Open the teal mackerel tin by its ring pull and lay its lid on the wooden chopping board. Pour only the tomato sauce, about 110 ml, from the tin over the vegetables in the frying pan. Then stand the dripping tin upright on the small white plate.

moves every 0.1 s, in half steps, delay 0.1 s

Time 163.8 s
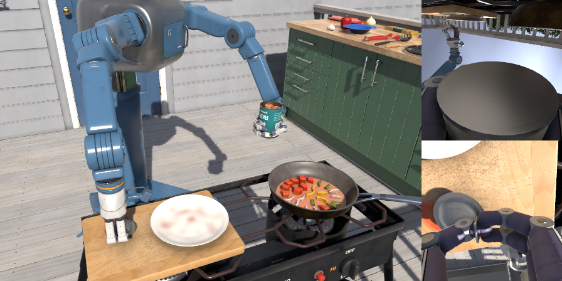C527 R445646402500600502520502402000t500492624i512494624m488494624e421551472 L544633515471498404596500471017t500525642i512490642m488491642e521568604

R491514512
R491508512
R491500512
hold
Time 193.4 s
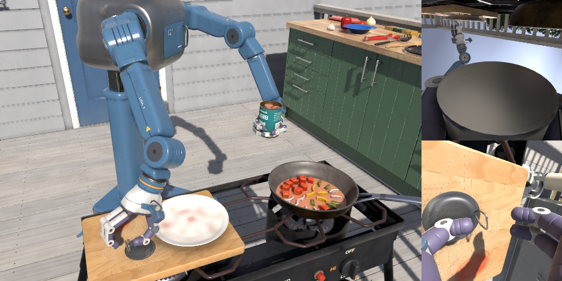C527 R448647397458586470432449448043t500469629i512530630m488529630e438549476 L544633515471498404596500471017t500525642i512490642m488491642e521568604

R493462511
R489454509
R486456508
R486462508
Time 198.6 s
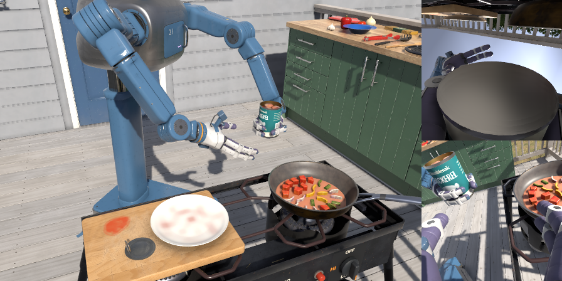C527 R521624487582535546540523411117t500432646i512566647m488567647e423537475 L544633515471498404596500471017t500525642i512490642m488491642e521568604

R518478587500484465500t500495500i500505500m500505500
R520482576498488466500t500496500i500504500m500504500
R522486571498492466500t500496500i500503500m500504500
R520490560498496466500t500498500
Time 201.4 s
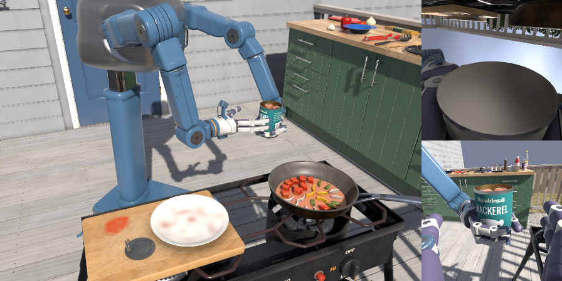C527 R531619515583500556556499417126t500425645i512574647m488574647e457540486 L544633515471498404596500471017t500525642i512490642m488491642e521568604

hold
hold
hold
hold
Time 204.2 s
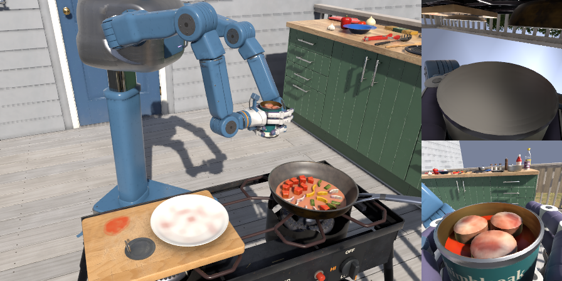C527 R556619530583500556556500417087t500446646i512551647m488552647e481541509 L544633515471498404596500471017t500525642i512490642m488491642e521568604

Rt500503500i500495500m500495500
Rt500501500i500495500m500495500
Rt500498500i500495500m500495500
Ri500495500m500495500
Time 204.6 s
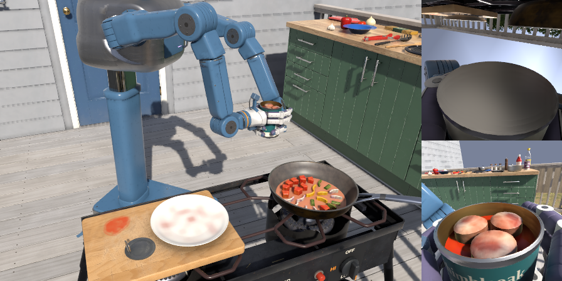C527 R556619530583500556556500417080t500448646i512545647m488546647e481541509 L544633515471498404596500471017t500525642i512490642m488491642e521568604

Ri500495500m500495500
Ri500495500m500495500
Ri500495500m500495500
Ri500495500m500495500
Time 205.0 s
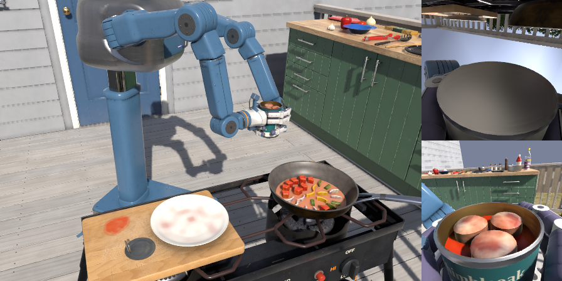C527 R556619530583500556556500417076t500446646i512540647m488541647e481541509 L544633515471498404596500471017t500525642i512490642m488491642e521568604

Ri500495500m500495500
Ri500495500m500495500
Ri500495500m500495500
Ri500495500m500495500
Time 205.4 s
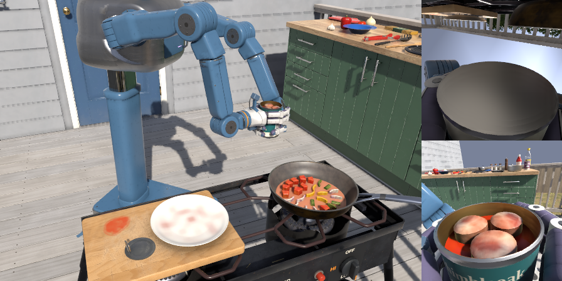C527 R556619530583500556556500417072t500446646i512535647m488536647e481541509 L544633515471498404596500471017t500525642i512490642m488491642e521568604

Ri500495500m500495500
Ri500495500m500495500
Ri500495500m500495500
Ri500495500m500495500
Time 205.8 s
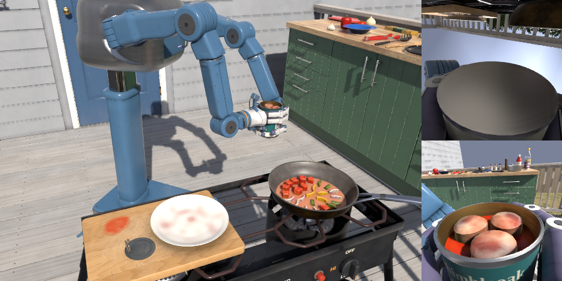C527 R556619530583500556556500417066t500446646i512529647m488530647e481541509 L544633515471498404596500471017t500525642i512490642m488491642e521568604

Ri500495500m500495500
Ri500495500m500495500
Ri500495500m500495500
Ri500495500m500495500
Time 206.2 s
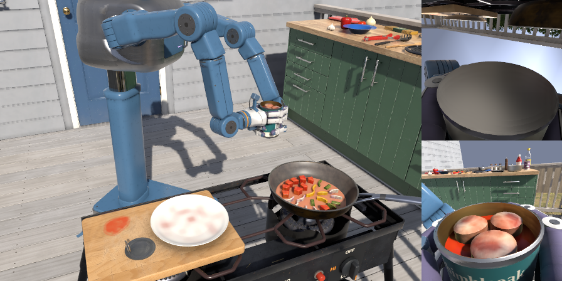C527 R556619530583500556556500417060t500446646i512523647m488524647e481541509 L544633515471498404596500471017t500525642i512490642m488491642e521568604

Ri500495500m500495500
Ri500499500m500495500
Ri500501500m500495500
Rt500512499i500495498m500495498
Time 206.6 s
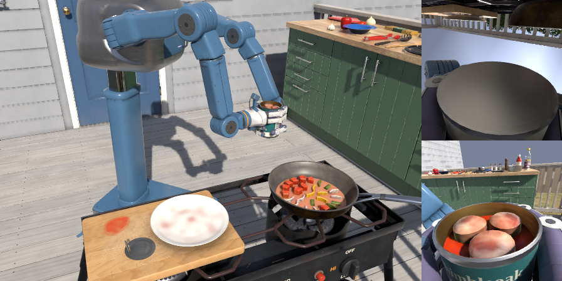C527 R556619530583500556556500417056t500446646i512520647m488519647e481541509 L544633515471498404596500471017t500525642i512490642m488491641e521568604

Rt500525498i500485495m500487495
Rt500537494i500476491m500479491
Rt500536490i500475489m500475489
Rt500529490i500475490m500476490
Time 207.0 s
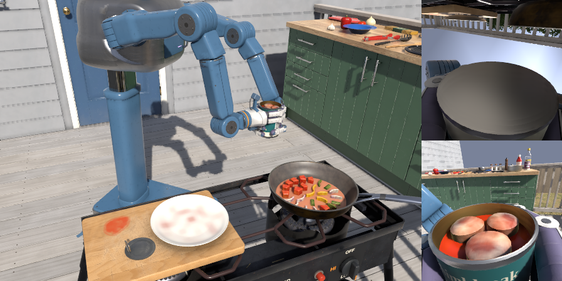C527 R557619530583500556556500417025t500468644i512510643m488510643e481541509 L544633515472498404596500472017t500525642i512490642m488491642e521568604

Rm500478492
Ri500478492
Rt500526492m500478492
Rt500527491i500478491m500478491
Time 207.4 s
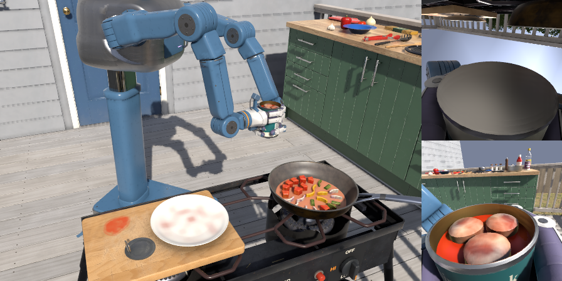C527 R557619530582500557557500418021t500469643i512508643m488508643e481541509 L544633515472498404596499472017t500524642i512490642m488491642e521567604

hold
hold
hold
hold
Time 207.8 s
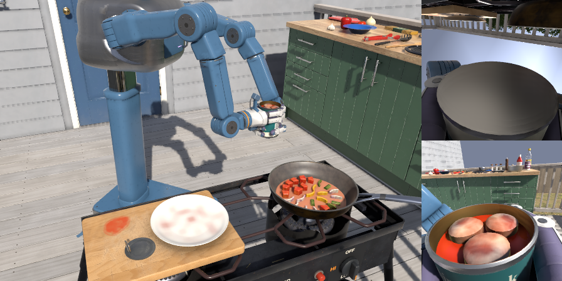C527 R557619530582500557557500418021t500469643i512508643m488508643e481541509 L544633515472498404596499472017t500524642i512490642m488491642e521567604

hold
hold
hold
hold
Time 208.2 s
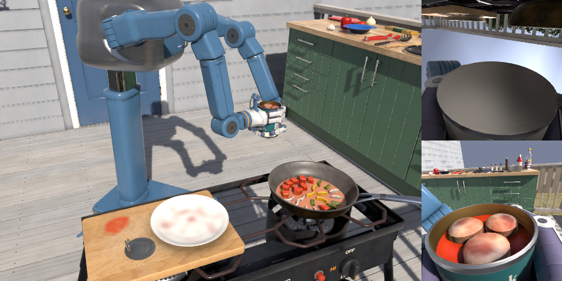C527 R557619530582500557557500418021t500469643i512508643m488508643e481541509 L544633515472498404596499472017t500524642i512490642m488491642e521567604

hold
hold
hold
L492494502500500500500
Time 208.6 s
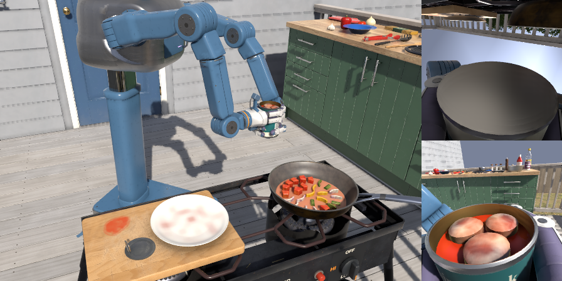C527 R557619530582500557557500418021t500469643i512508643m488508643e481541509 L544633515472498404596499472017t500524642i512490642m488491642e521567604

hold
hold
R495496503500502500500 L492492502
L492494502500500500500
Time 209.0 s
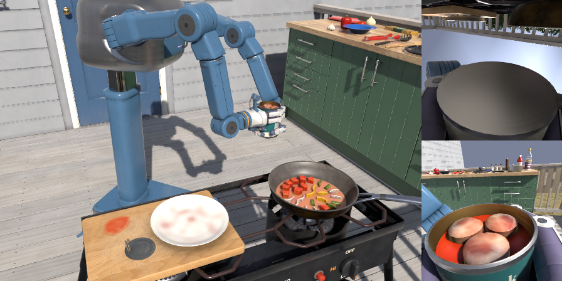C527 R557619530582500557557500418021t500469643i512507643m488508643e481541509 L544633515472498404596499472017t500525642i512490642m488491641e521567604

L492494502
hold
hold
L492494502
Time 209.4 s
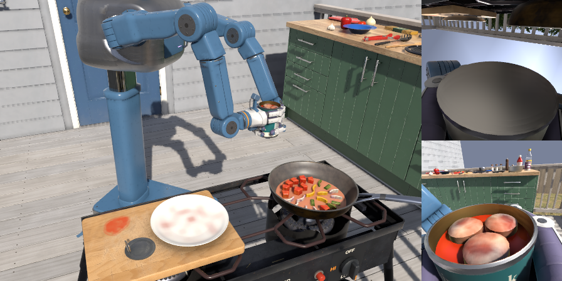C527 R557619530582500557557500418021t500469643i512507643m488507643e481541509 L544633515473498404596498473017t500525642i512490642m488491641e521567604

Lt500478493i500513496m500512497
Lt500499503i500490505m500489506
Lt500528506i500459507m500465507
Lt500537503i500451504m500458505
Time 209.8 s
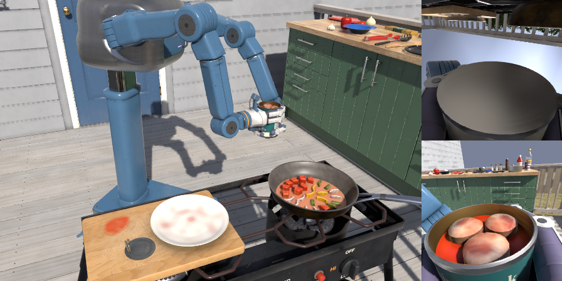C527 R557619530582500557557500418021t500469643i512507643m488507643e481541509 L544633515473498404596498473026t500528644i512485645m488485645e521567604

Lt500537499i500454498m500458500
Lt500527496i500470495m500464495
Lt500510498i500488497m500482497
Lt500502500i500498500m500493499
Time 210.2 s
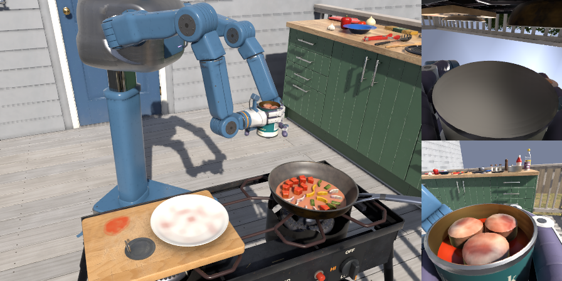C527 R556619531583500556556500417021t500468643i512507643m488507643e482541509 L544633515473498404596499473114t500567645i512435646m488438647e521567604

Lt500497501m500501500
hold
hold
Lt500499500
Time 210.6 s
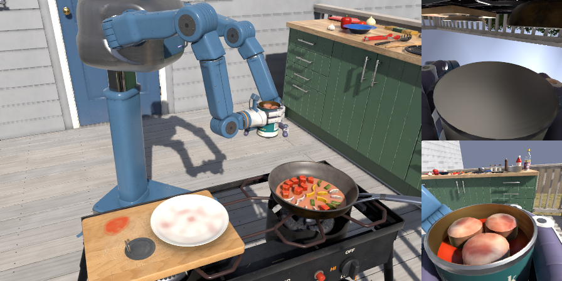C527 R556619531583500556556500417021t500468643i512507643m488507643e482541509 L544633515473498404596499473113t500566645i512435647m488436646e521567604

hold
hold
hold
hold
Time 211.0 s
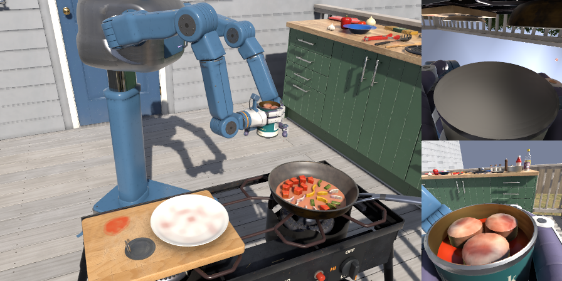C527 R556619531583500556556500417021t500468643i512507643m488507643e482541509 L544633515473498404596499473112t500565645i512436647m488436646e521567604

hold
hold
hold
hold
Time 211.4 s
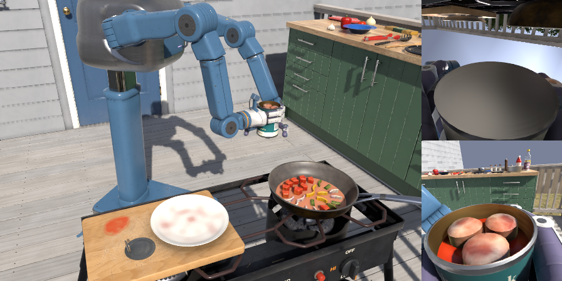C527 R557619531583500556556500417021t500468643i512507643m488507643e482541509 L544633515473498404596499473112t500565645i512436647m488436646e521567604

hold
hold
hold
hold
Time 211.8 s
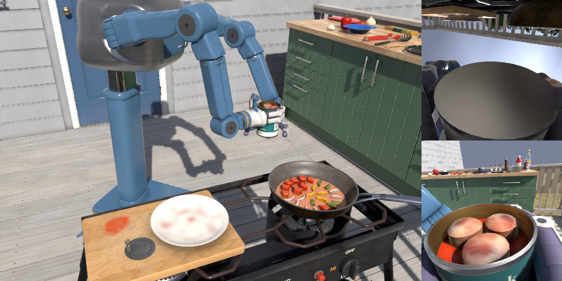C527 R557619531583500556556500417021t500468643i512507643m488507643e482541509 L544633515473498404596499473112t500565645i512436647m488436646e521567604

hold
hold
L499496517501504502500
L504500533
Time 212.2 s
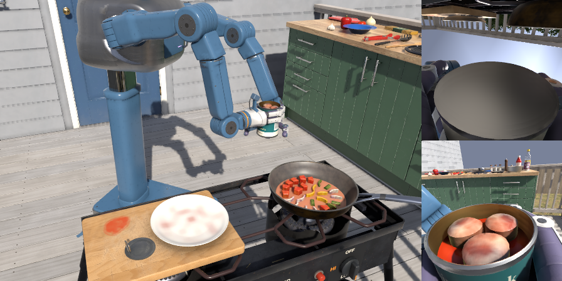C527 R556619530583500556556500417021t500468643i512507643m488507643e482541509 L544633515472498404596499472112t500565645i512436647m488436646e521567604

L507502554
L508504572
L509502581
R496496500 L507500582
